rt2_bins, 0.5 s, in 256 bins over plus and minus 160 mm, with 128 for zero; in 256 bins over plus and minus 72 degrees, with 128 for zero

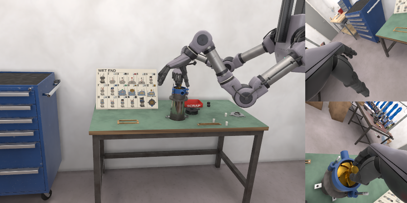R 611 -365 261, 0 0 -100, 33 94 0, 21, tips 15 29 125, 22 66 125, 5 64 125, -11 40 66, -27 38 59. L 591 285 413, 0 0 -100, -100 0 0, 96, tips 15 12 123, 26 -105 124, 5 -106 125, -16 -106 122, -40 -102 103. Base. Camera 493 1326 653, 17 -94 -30, -98 -19 4

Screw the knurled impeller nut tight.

0 128 129 128 128 128 42 243 129 133 127 128 125 128 128 125 128 128 128 124 128 128 125 128 128 128 128 128 128 0 128 128 128 128 128 128 128 128 128 128 128 128 128 128 128 128 128 128
